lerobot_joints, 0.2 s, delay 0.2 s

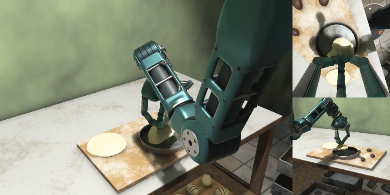R joints 18 10 107 -29 -89 -137, 432 -170 95, 0 1 -100, -39 92 1, 0, tips 0 -9 150, 8 5 150, -4 3 148. Torso joints 796. Base. Camera -59 361 543, 64 -63 -45, -71 -71 -2
{"j1.pos": 17.9, "j2.pos": 9.9, "j3.pos": 106.9, "j4.pos": -29.0, "j5.pos": -88.6, "j6.pos": -137.4, "grip.pos": 0, "thumb_x.pos": 0.0, "thumb_y.pos": -9.4, "thumb_z.pos": 149.7, "index_x.pos": 8.2, "index_y.pos": 4.8, "index_z.pos": 149.6, "middle_x.pos": -4.5, "middle_y.pos": 2.6, "middle_z.pos": 148.1, "t1.pos": 795.9, "forward.pos": 0.0, "left.pos": 0.0, "turn_left.pos": 0.0}

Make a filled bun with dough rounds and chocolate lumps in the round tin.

{"j1.pos": 21.2, "j2.pos": 9.3, "j3.pos": 97.2, "j4.pos": -28.4, "j5.pos": -77.9, "j6.pos": -135.0, "grip.pos": 0, "thumb_x.pos": 0.0, "thumb_y.pos": 0.0, "thumb_z.pos": 144.5, "index_x.pos": -6.8, "index_y.pos": -4.2, "index_z.pos": 139.5, "middle_x.pos": 6.5, "middle_y.pos": -4.4, "middle_z.pos": 140.0, "t1.pos": 796.0, "forward.pos": 0.1, "left.pos": 0.0, "turn_left.pos": 0.0}
